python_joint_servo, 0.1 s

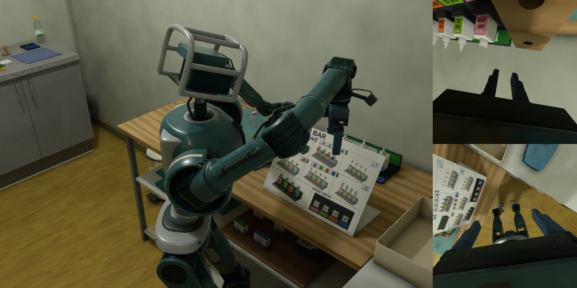R joints 134 18 -102 84 -49 98 -116, 413 -50 446, 0 0 -100, 0 -100 0, 110. L joints 33 106 -82 97 -63 -30 -10, 391 670 163, 88 34 -33, -36 93 0, 27. Torso joints 439. Base. Camera 235 -1164 1073, -12 86 -50, 99 12 -4
right.servo_j([2.342, 0.318, -1.786, 1.459, -0.853, 1.704, -2.032])
right.gripper.move(0.110)
left.servo_j([0.571, 1.853, -1.430, 1.691, -1.104, -0.518, -0.173])
left.gripper.move(0.027)
torso.move(0.439)
base.move(0.000, 0.000, 0.000)

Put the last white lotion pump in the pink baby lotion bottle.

left.servo_j([0.554, 1.872, -1.478, 1.667, -1.157, -0.518, -0.086])
